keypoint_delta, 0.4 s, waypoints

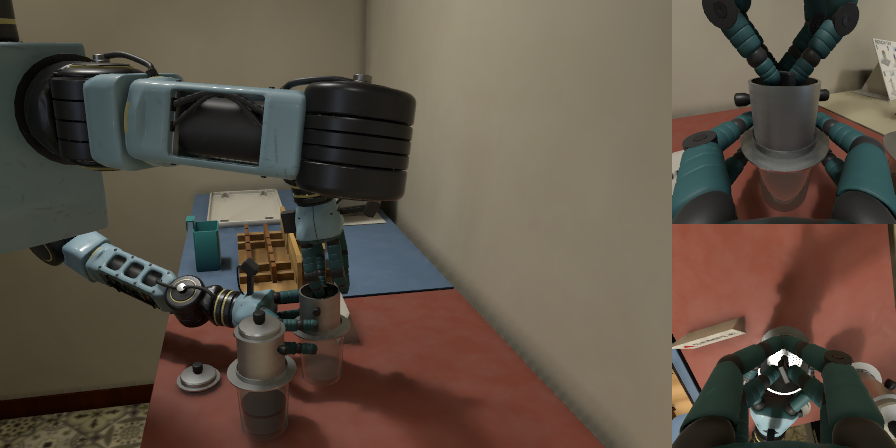R -7 340 731, 17 99 -1, -10 0 -100, 0, tips 18 -7 130, 19 6 130, -19 11 130, -19 -11 131. L -30 408 735, 96 4 -28, -28 0 -96, 55, tips 19 36 131, 19 -36 131, -19 -39 131, -19 41 131. Base. Camera 498, 0 32 95, 100 0 0

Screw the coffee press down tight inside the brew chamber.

R503500504490500452457499476t500501500i500498499m500496499r500504499 L500500500504499514495500486t500481496i500530492m500531493r500469494 B500500500
